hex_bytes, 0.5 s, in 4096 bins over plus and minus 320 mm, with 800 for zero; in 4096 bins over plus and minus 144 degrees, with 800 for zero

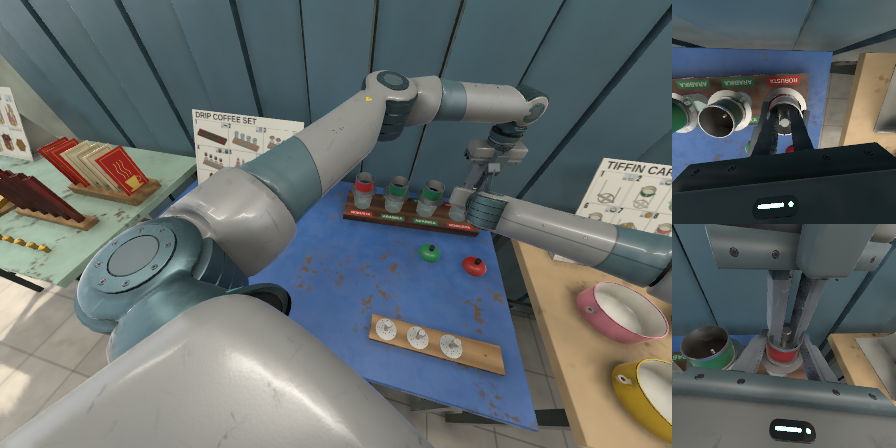R 421 471 535, 38 50 78, 90 0 -44, 58. L 418 466 533, 0 100 0, 100 0 -8, 19. Base. Head 44 49. Camera 595, 0 75 66, 100 0 0

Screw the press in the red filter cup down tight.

8008008008008008009F07FE7FB80B7FC7FD4A0D93800800800800800
